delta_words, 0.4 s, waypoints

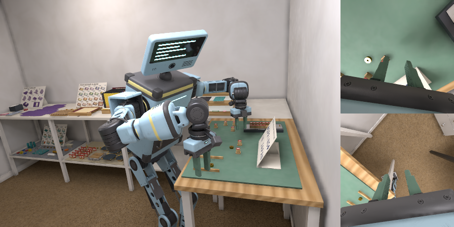R 62 419 702, 0 100 0, -74 1 -67, 36. L 366 530 1320, 0 100 -1, 98 1 21, 38. Base. Camera 633, -3 29 96, 99 11 0

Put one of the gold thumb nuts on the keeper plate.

R right 0 L left 58 down 16 near 48 ccw 38 B500500500
